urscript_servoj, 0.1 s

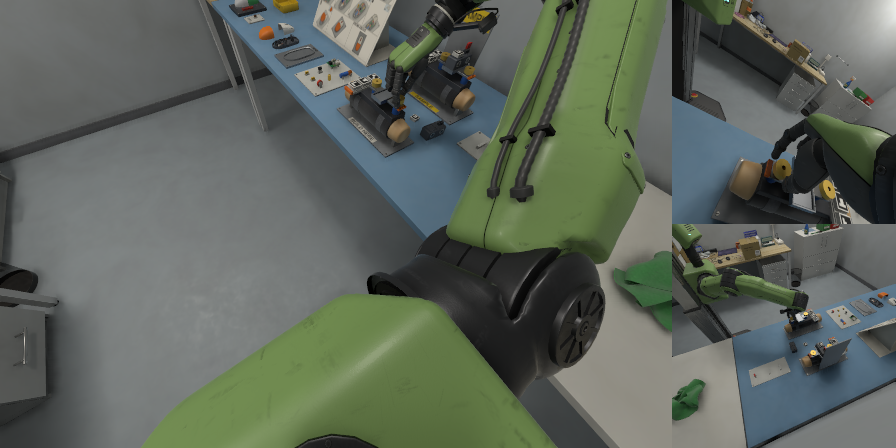R joints -45 128 58 83 63, 478 -468 133, 1 2 -100, 17 98 2, 7, tips -1 31 124, 31 61 125, 6 45 70, -10 42 62. Torso joints 541. Base. Camera 105 -36 477, 40 -26 -88, -54 -84 0
servoj([-0.7920, 2.2324, 1.0047, 1.4464, 1.1044])
rq_move(237)
set_thumb([-0.001, 0.031, 0.124])
set_index([0.031, 0.061, 0.125])
set_middle([0.006, 0.045, 0.070])
set_ring([-0.010, 0.042, 0.062])
set_torso([0.541])
set_base([0.000, 0.000, 0.0000])

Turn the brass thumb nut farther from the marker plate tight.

servoj([-0.7911, 2.2328, 1.0058, 1.4460, 1.1050])
rq_move(255)
set_thumb([0.008, 0.045, 0.123])
set_index([0.024, 0.048, 0.122])
set_middle([0.006, 0.044, 0.069])
set_base([0.000, 0.000, 0.0001])
